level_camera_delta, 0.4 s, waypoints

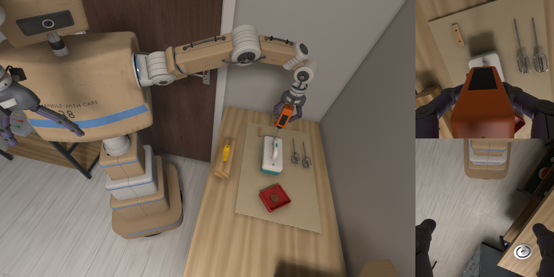R -384 368 289, 0 100 0, 98 0 22, 126, tips 0 -74 146, 0 74 147. L 364 605 603, 2 100 1, 89 -1 -45, 35, tips 0 25 145, 0 -27 145. Base. Camera 838, 2 78 62, 100 -3 0

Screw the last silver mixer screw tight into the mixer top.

R500500500 L499509501500500501485t500477492i500534486
